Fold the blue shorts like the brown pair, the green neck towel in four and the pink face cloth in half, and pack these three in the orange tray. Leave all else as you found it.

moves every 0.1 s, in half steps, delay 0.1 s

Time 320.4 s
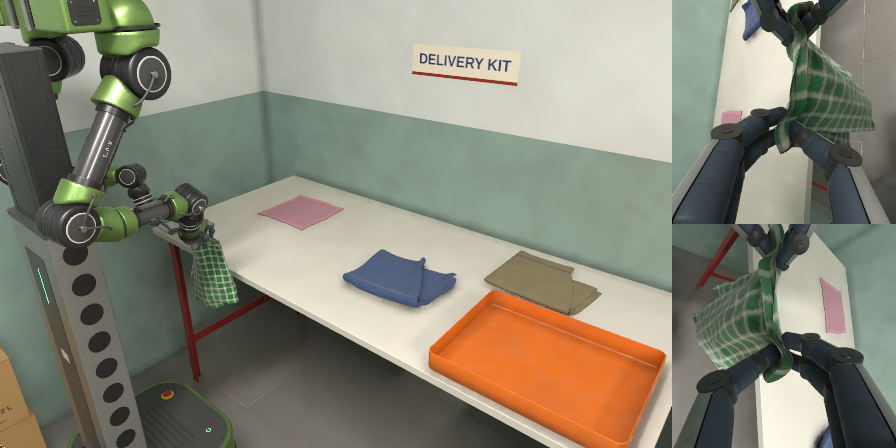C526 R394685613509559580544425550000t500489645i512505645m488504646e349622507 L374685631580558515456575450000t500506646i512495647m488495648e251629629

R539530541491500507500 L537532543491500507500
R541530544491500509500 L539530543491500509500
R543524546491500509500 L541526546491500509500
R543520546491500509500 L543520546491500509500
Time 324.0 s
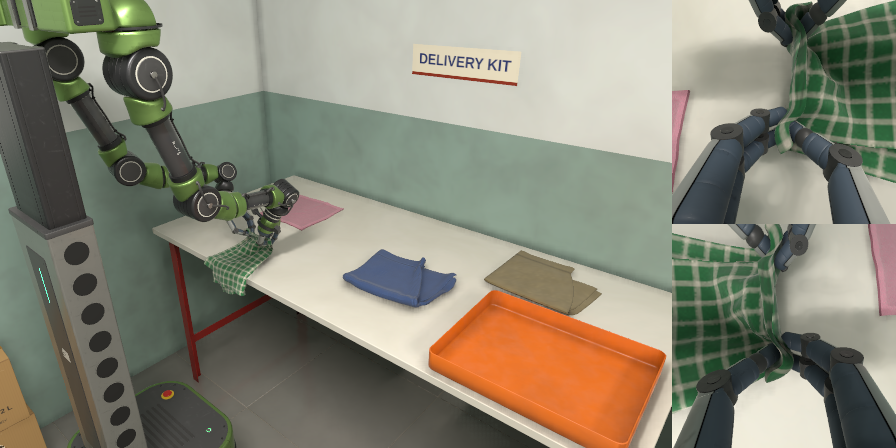C526 R435713659485583554563466570000t500489645i512505645m488504646e400640577 L415714677557581489437534430000t500506645i512495647m488495648e326638648

hold
hold
hold
hold
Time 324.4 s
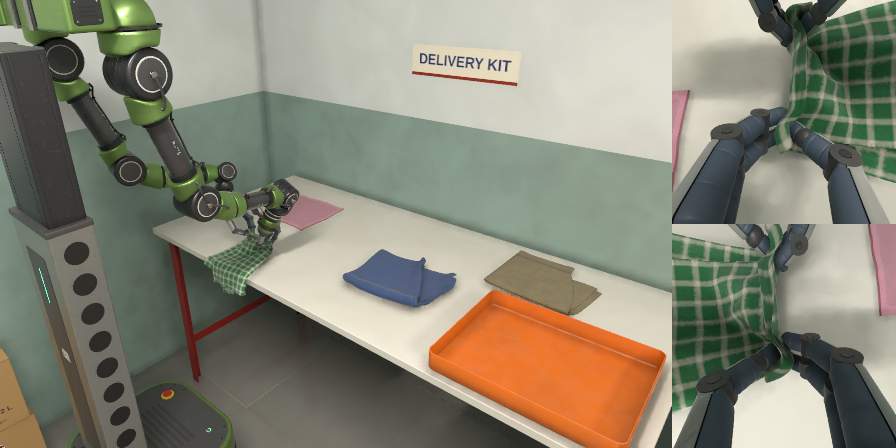C526 R435713659485583554563466570000t500489645i512505645m488504646e400640577 L415714677557581489437534430000t500506645i512495647m488495648e326638648

hold
hold
hold
hold
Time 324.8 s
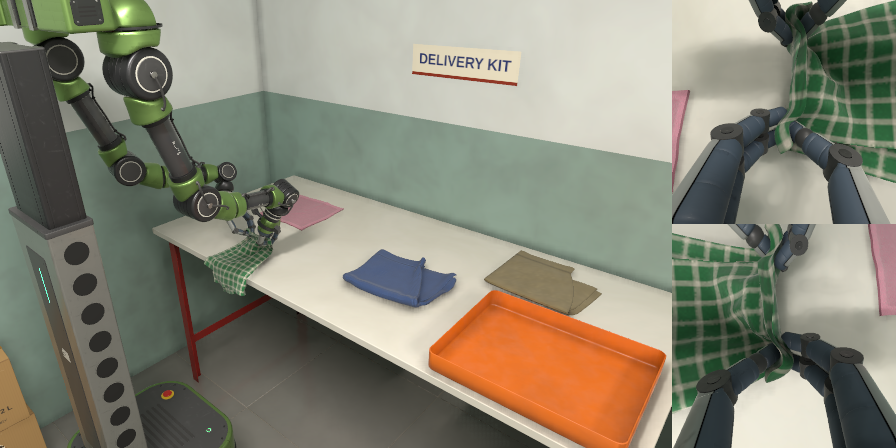C526 R435713659485583554563466570000t500489645i512505645m488504646e400640577 L415714677557581489437534430000t500506645i512495647m488495648e326638648

hold
hold
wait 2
R502502502 L502500502
R505504505 L503502506498500502500
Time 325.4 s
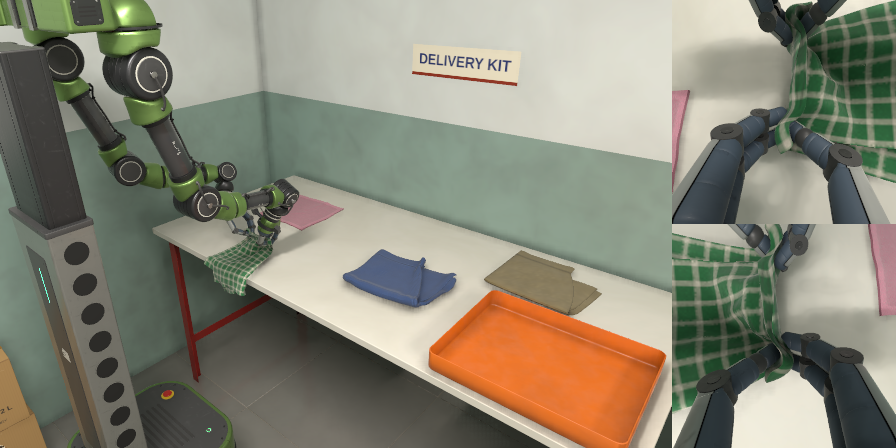C526 R435713659485583554563466570000t500489645i512505645m488504646e400640577 L415714677557581489437534430000t500506645i512495647m488495648e326638648

R511506509498500502500 L509506511
R514506514 L512508516498500504500
R518510520496500503500 L518510518498500504500
R519512523 L519512523496500503500
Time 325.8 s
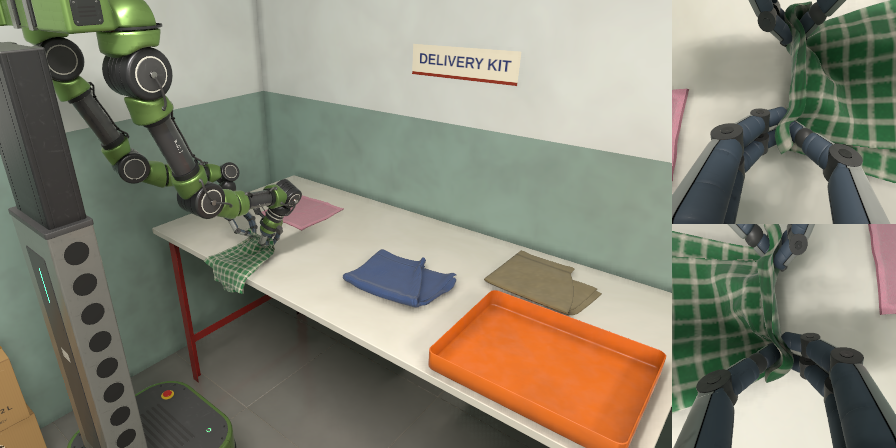C526 R437715661484583553563468570000t500489645i512505645m488504646e402638580 L417715679556582488437532430000t500506645i512495647m488495648e328637650

R523512525496500503500 L521514525496500503500
R523512523496500503500 L521514525496500503500
R522512521 L521512523
R518510518498500502500 L518510520498500504500
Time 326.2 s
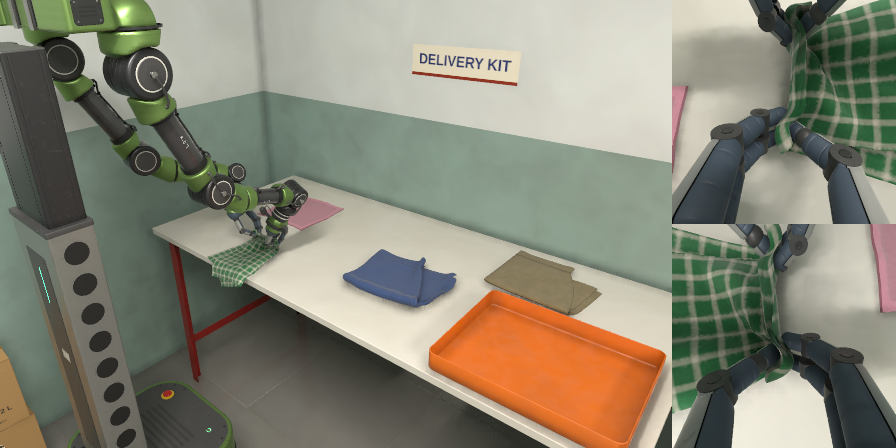C526 R441717665482584551564471571000t500489645i512505645m488504646e408635587 L421718683554583486436529429000t500506645i512495647m488495648e336633656

R512508514498500502500 L512506516
R509504509498500502500 L507502511498500502500
L501500504
L500500502
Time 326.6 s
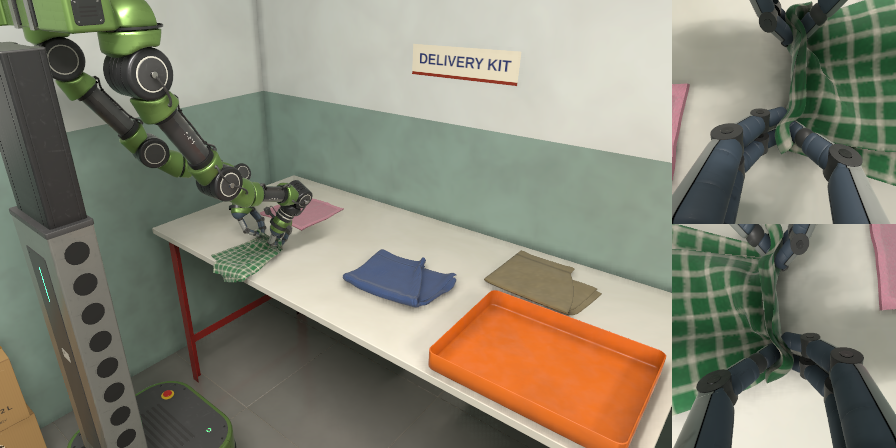C526 R443719668481585549564472572000t500489645i512505645m488504646e413631592 L423719686553583484436527428000t500506645i512495647m488495648e342628661

R500498500
hold
hold
hold
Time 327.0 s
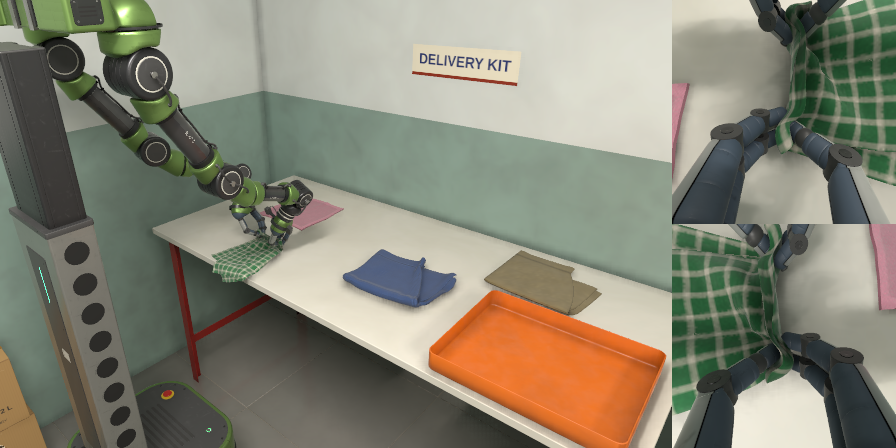C526 R443719668481585549564473572000t500489645i512505645m488504646e414630593 L423719686553583484436527428000t500506645i512495647m488495648e343627662

hold
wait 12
R502498502502500498500 L500496502502500498500
R505496507 L505496507504500497500
R510494513507500495500 L510494513507500495500
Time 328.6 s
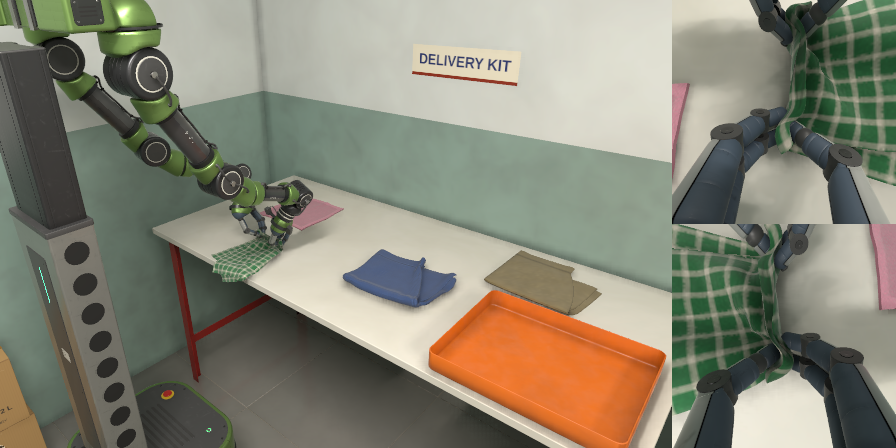C526 R443719668481585549564472572000t500489645i512505645m488504646e414630593 L423719686553583485436528428000t500506645i512495647m488495648e343627662

R514488516509500493500 L514490518507500493500
R516480518511500489500 L516480518511500489500
R514470516514500488500 L512470516514500488500
R509462509514500488500 L507462509514500488500
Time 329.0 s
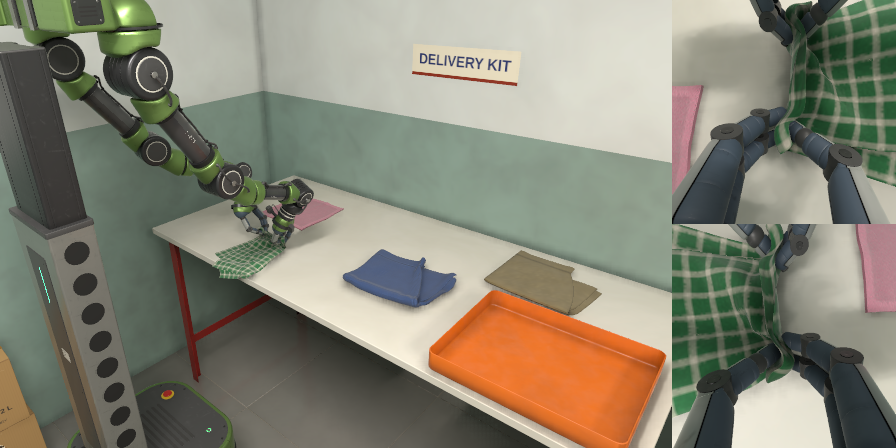C526 R446718671484583553563467570000t500489645i512505645m488504646e414630593 L426718689556582488437533430000t500506645i512495647m488495647e343627662

R504456502511500489500 L501456504511500489500
R500458500509500491500 L500458500509500491500
R498462500507500493500 L498462500507500493500
R498470500 L498470500505500495500
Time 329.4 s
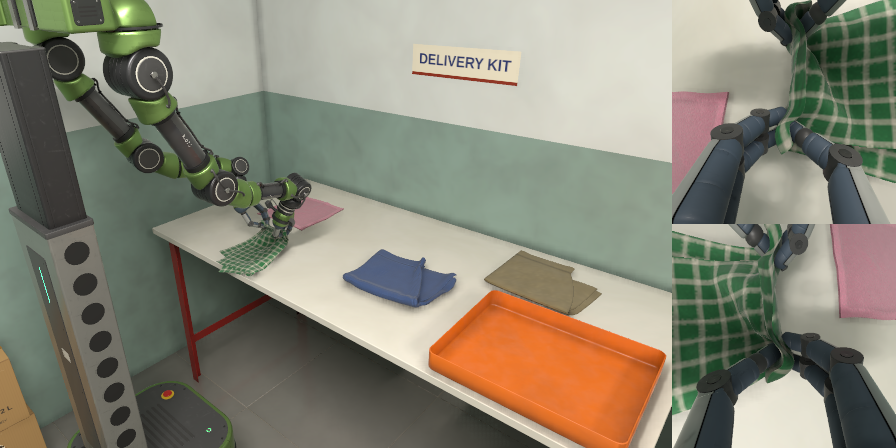C526 R447711673490580559561458568000t500489645i512505645m488504646e410634589 L427711691561579494439542432000t500506645i512495647m488495647e337632657

R498476498504500497500 L498476500504500497500
R493478491504500497500 L491478491504500497500
R488476482504500497500 L486476482504500497500
R478468469507500495500 L476468471505500495500
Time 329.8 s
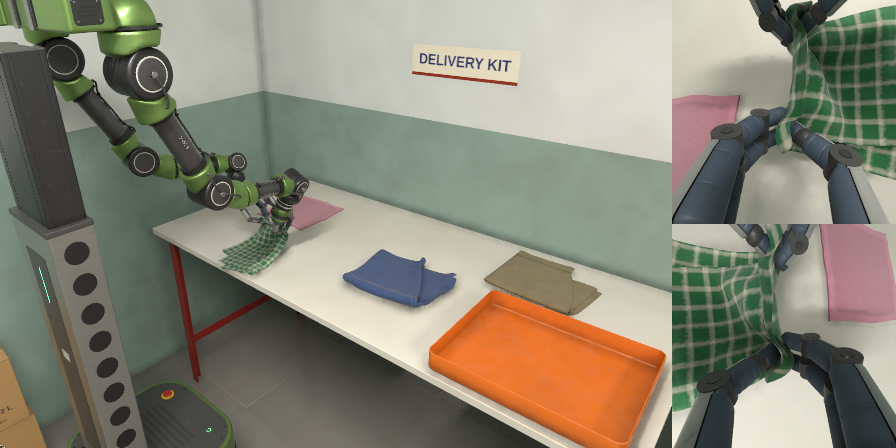C526 R447707673492579561559455567000t500489645i512505645m488504646e407635586 L427707691563577496441545434000t500506645i512495647m488495647e334634655

R469460458509500493500 L467460459507500493500
R457454442511500491500 L455456446511500489500
R450454433514500488500 L444456434514500488500
R443468422514500488500 L437468425514500488500
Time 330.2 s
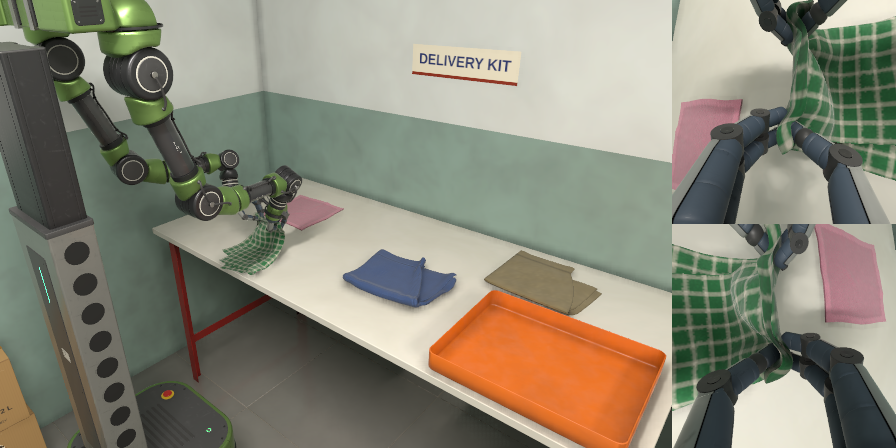C526 R443701667495576564558450564000t500489645i512505645m488504646e400640576 L423701685566575500442550435000t500506645i512495647m488495647e325639647

R438484415516500486500 L432482419514500488500
R437496413516498488500 L430496416516500488500
R437502411516498488500 L430502416516500488500
R439504411514500488500 L430504416516500488500
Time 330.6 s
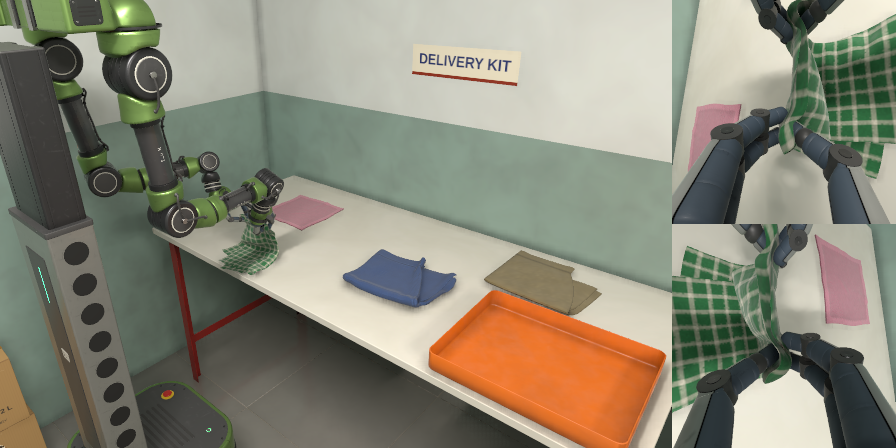C526 R433697653500571571554440560000t500489644i512506645m488504646e385643559 L412697671571570506446559440000t500506645i512495647m488495647e308643634

R439506411514500488500 L430506418516498488500
R439508411514500488500 L430508416514498488500
R437510411514500488500 L430512416514498488500
R437514411514500488500 L430514416514500488500
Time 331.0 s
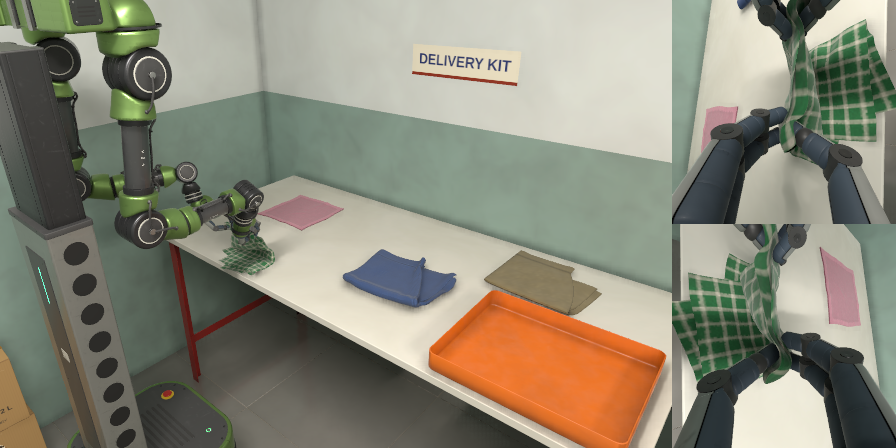C526 R422697639505565576549432555000t500489644i512506645m488504646e370642543 L401697657576564513451568445000t500506645i512495647m488495647e289643625

R441516412514500488500 L430516420513500490500
R446518418511500489500 L435518427513500490500
R453518429509500491500 L444518436511500491500
R465514445507500493500 L456518450509500493500
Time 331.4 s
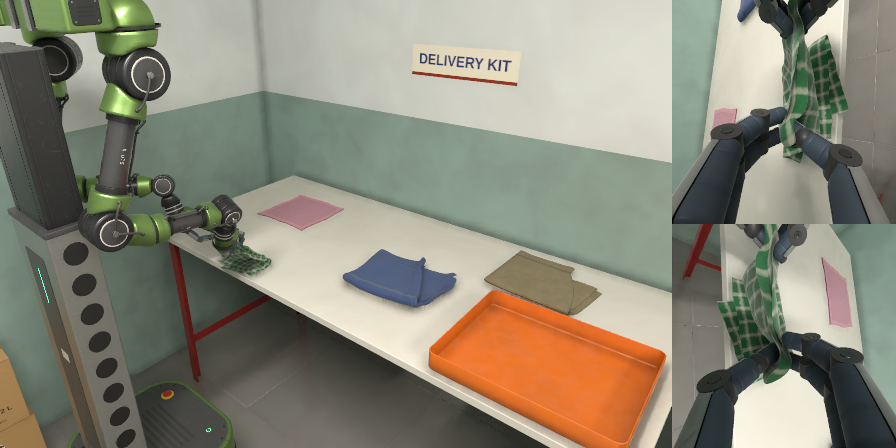C526 R412700625509558581544425549000t500489644i512506645m488504646e355635529 L390699644579558518456575451000t500506645i512495648m488495647e271639623

R475512458505500495500 L466514463
R487508474 L478510479504500499500
L487508492
hold
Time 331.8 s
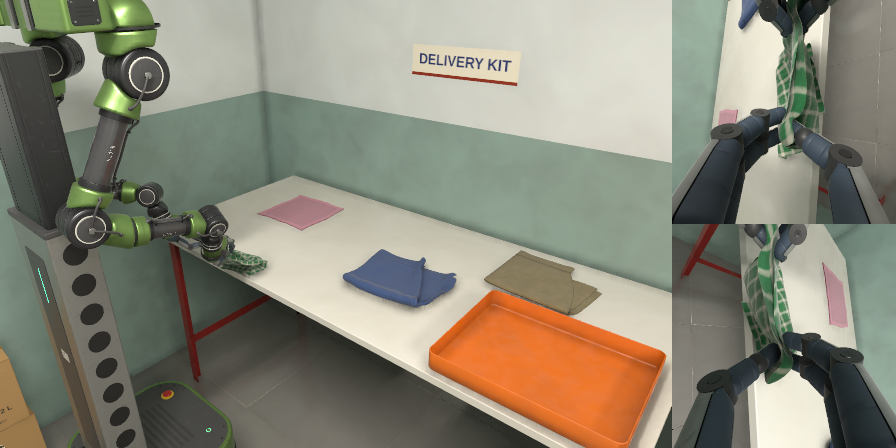C526 R407701617511555583542422546000t500489644i512506646m488504646e347630525 L385701636581554520459579454000t500506645i512495648m488495647e263636628

hold
hold
hold
R500496498 L494496501
R496486498 L494488499500502500500
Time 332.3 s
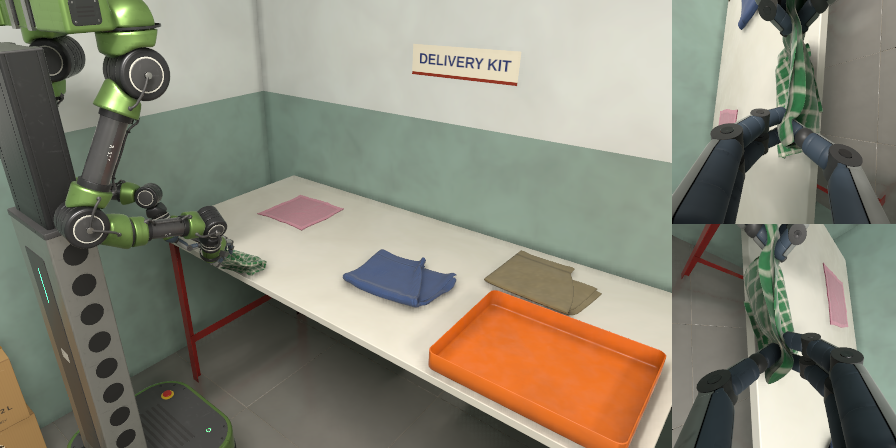C526 R406701617511555583542422546000t500489644i512506646m488504646e346630524 L384701636581554521459579454000t500506645i512495648m488495647e263636628

R490474497 L493476495498502500500
R486464498 L491466493498504500500
R478454495500500498500 L487454490498504498500
R474444495502500498500t500525486 L485444488
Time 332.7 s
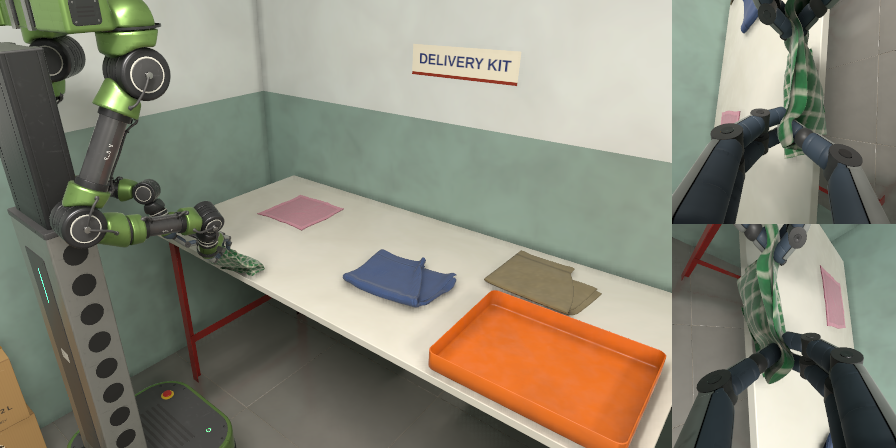C526 R404697616511555583541422546000t500490644i512506645m488504646e346629522 L383697635582554519459579454000t500506645i512495647m488495647e261635628

R473440490502500496500 L482440484501502496500
R473438489504500497500 L480438483502502496500
R473438487504500497500 L476438483505502495500
R474436485506500497500 L476436485507500495500
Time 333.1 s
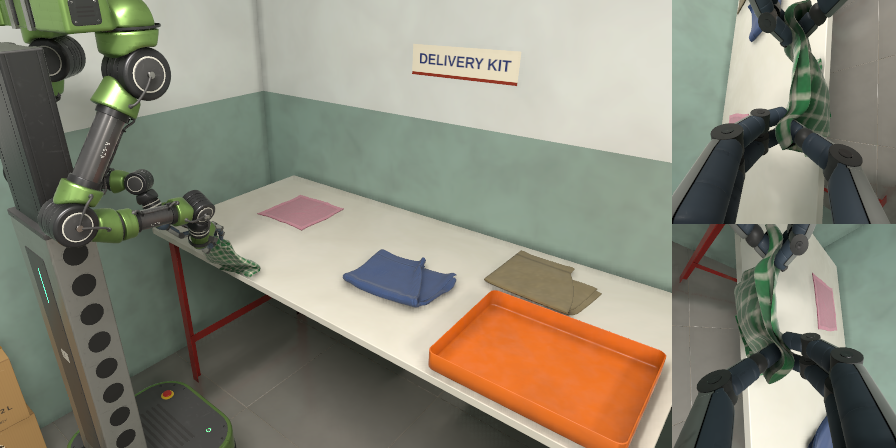C526 R400686615512553584540420545000t500490644i512506645m488504647e345624514 L380687632583552518460580455000t500506645i512495647m488495647e256632630

R472438484507500495500 L472438484507500495500
R470440482507498495500 L470440482507500495500
R466444480507500493500 L464444479507500493500
R465454477507500495500m500479488 L462454479
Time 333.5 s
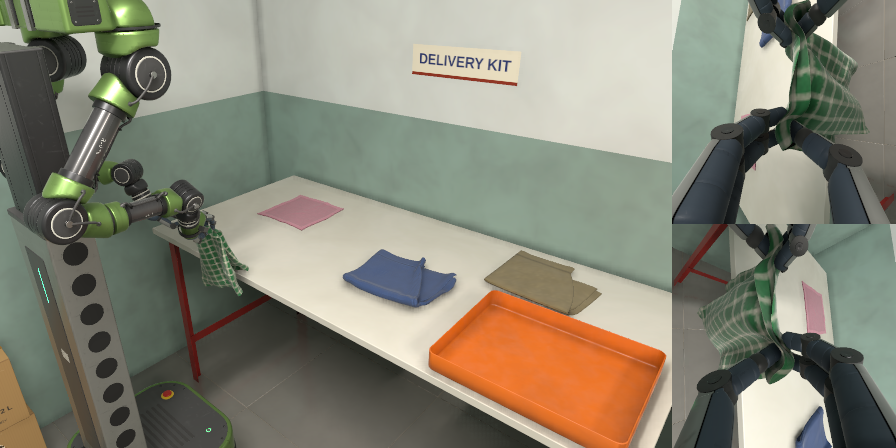C526 R395676612513550586538418542000t500490644i512506645m488504647e343618505 L375676629585549520462582458000t500506645i512495647m488495647e250629636

R468486480500500500500 L466486482500500500500
R478522485493500507500 L475522487491500507500
R491544495488500513500 L488546496489500511500
R500550502488500513500 L499550504487500510500
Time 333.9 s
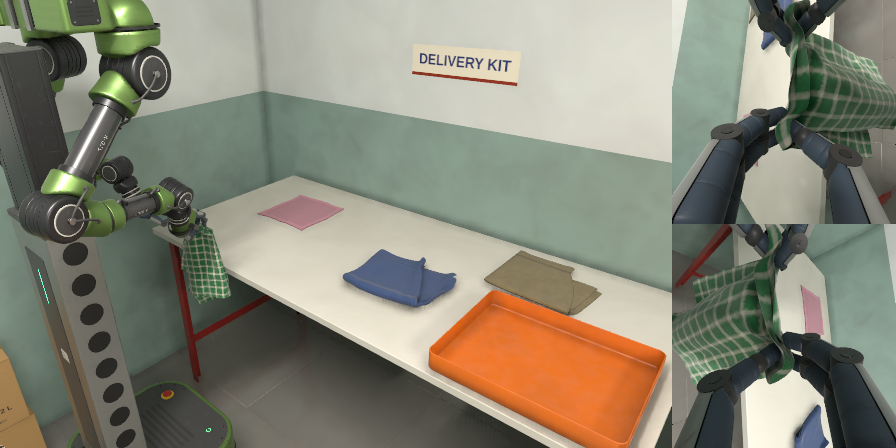C526 R390674609513551585538418543000t500490644i512506645m488505647e350612495 L370674626584550520462582457000t500506645i512495647m488495647e246625644

R505540507491500511500 L507540507489500509500
R507530507491500507500 L507530507491500507500
R505516505 L505516505
R504508502
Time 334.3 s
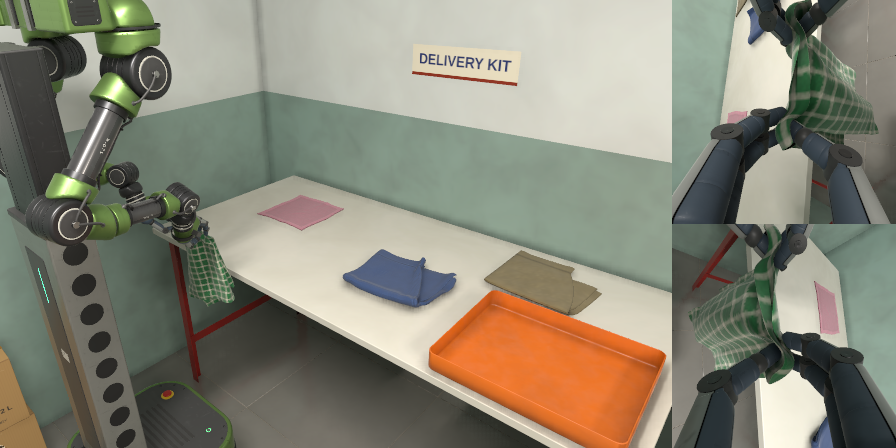C526 R390681609510556582543423547000t500490644i512506645m488505646e348617500 L370681627582555516458577452000t500506645i512495647m488495647e247627637

hold
hold
hold
hold
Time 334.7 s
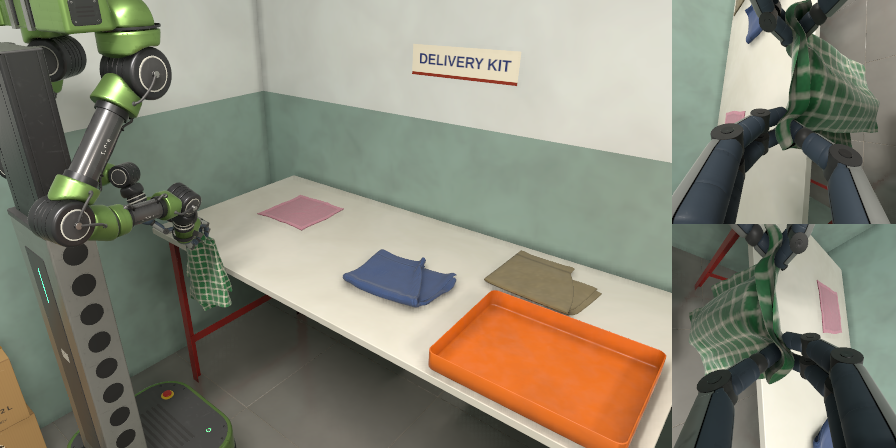C526 R391682610510557582543424548000t500490644i512506645m488505646e349618501 L371682627582556516457577452000t500506645i512495647m488495647e248627636

hold
R502500502
L502500502
hold
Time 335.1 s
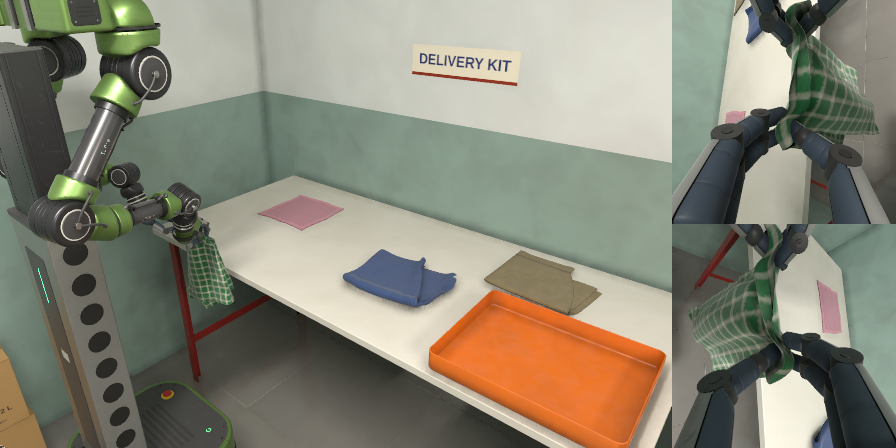C526 R391682610510557582543424548000t500490644i512506645m488505646e349618501 L371682627582556516457577452000t500506645i512495647m488495647e248627636

hold
hold
hold
hold
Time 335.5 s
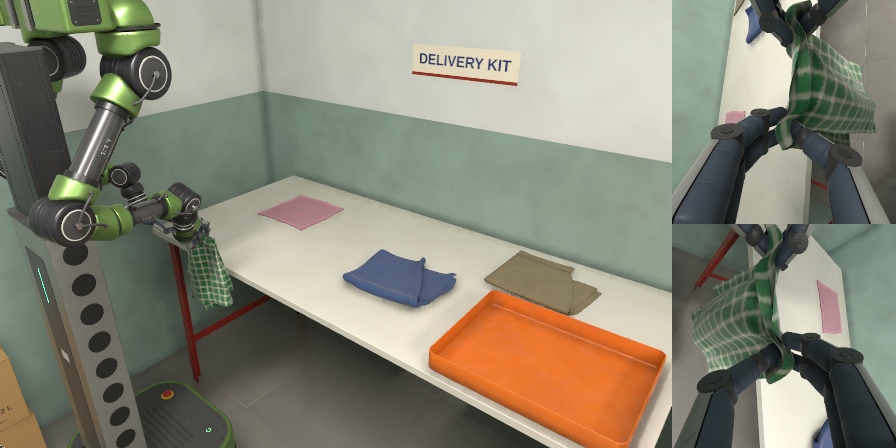C526 R391682610510557582543424548000t500490644i512506645m488505646e349618501 L371682628582556516457577452000t500506645i512495647m488495647e248627635

L500500500
hold
hold
hold
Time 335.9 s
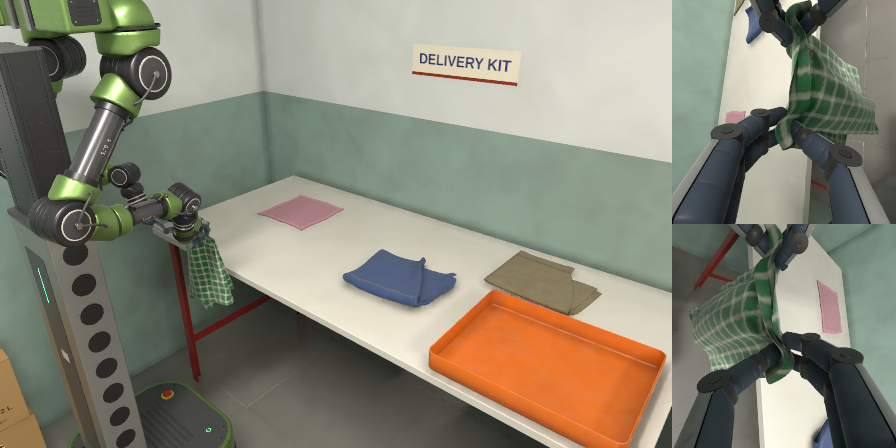C526 R391682610510557582543424548000t500490644i512506645m488505646e349618501 L371682628582556516457577452000t500506645i512495647m488495647e248627635

hold
hold
hold
hold
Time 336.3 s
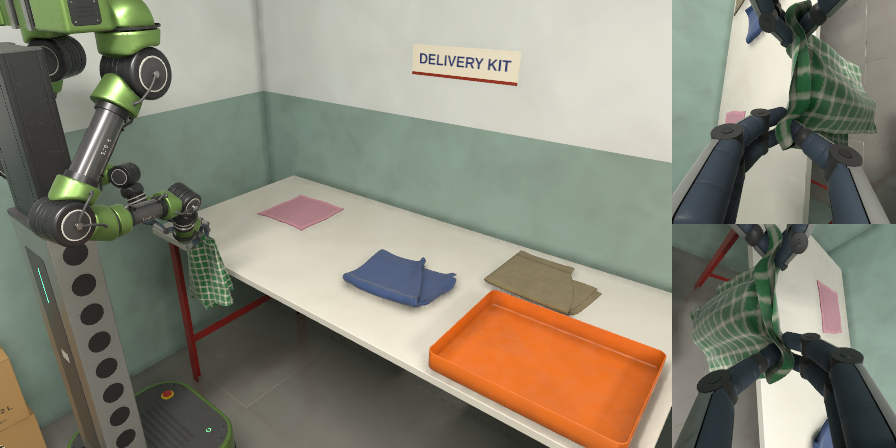C526 R391682610510557582543424548000t500490644i512506645m488505646e349618501 L371682628582556516457577452000t500506645i512495647m488495647e248627635

hold
hold
R497502506 L495504505
R492506513 L490506513500500502500
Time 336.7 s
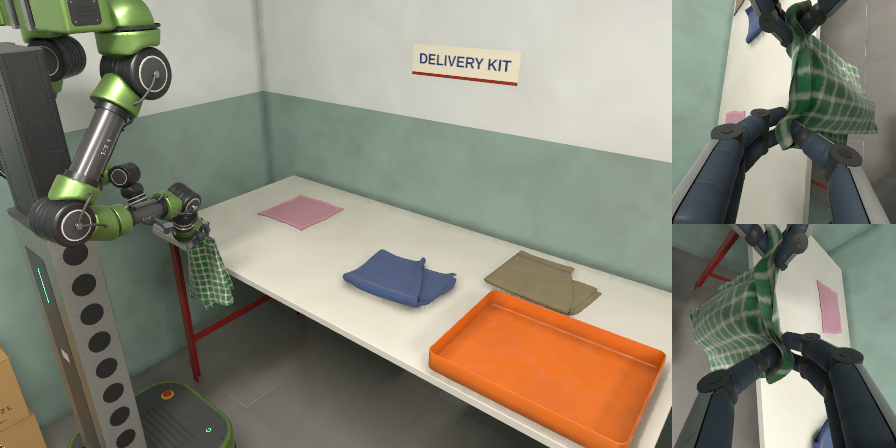C526 R391682610510557582543424548000t500490644i512506645m488505646e349618501 L371682628582556516457577452000t500506645i512495647m488495647e248627635

R485512522498498502500 L485512522
R482516530 L482516532498500504500
R483522540498500504500 L483522542
R487524551496500503500 L487526551496500503500
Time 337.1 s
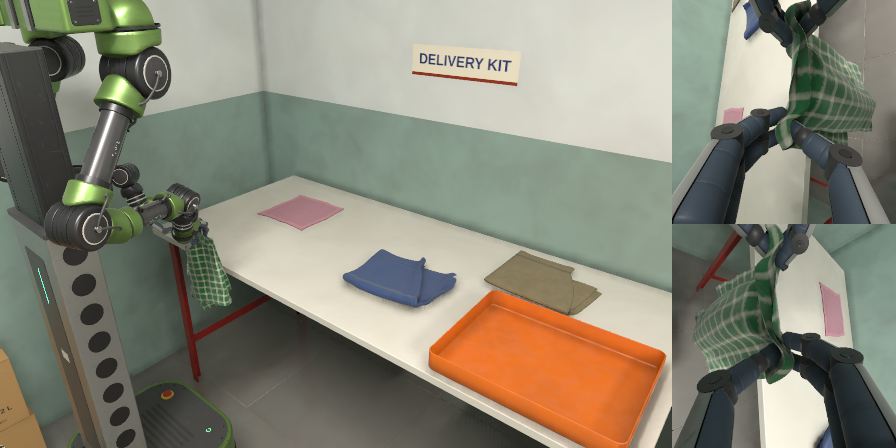C526 R388684614509558581543424549000t500490644i512506645m488505646e358620499 L368684632581557516456576451000t500506645i512495647m488495647e246626630

R501528555493500505500 L501528555495500505500
R515526556493500507500 L517526557493500507500
R529524554493500509500 L529524556491500507500
R535520555491500509500 L535520555491500507500
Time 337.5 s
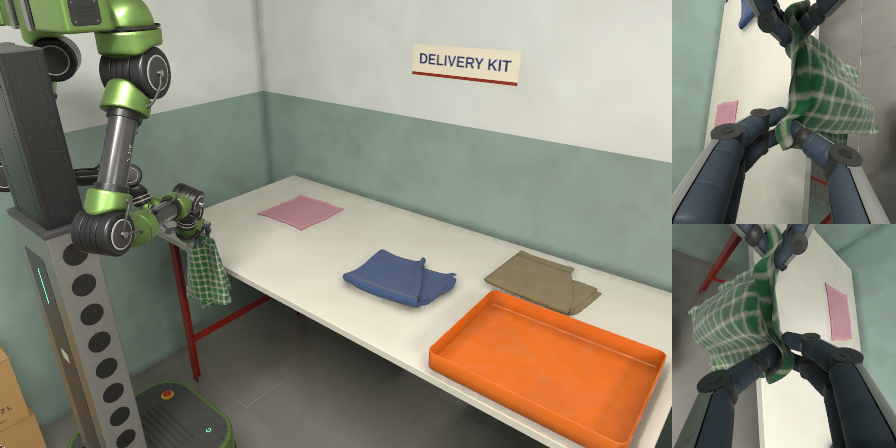C526 R388689623508561579546427551000t500490644i512506645m488505646e368627505 L369688640579560514454573449000t500506645i512495647m488495647e251628614

R542518554491500507500 L540518553491500509500
R542516552491500507500 L542516552491500509500
R544516550491500509500 L544514552491500509500
R544512550489500509500 L544514552491500509500
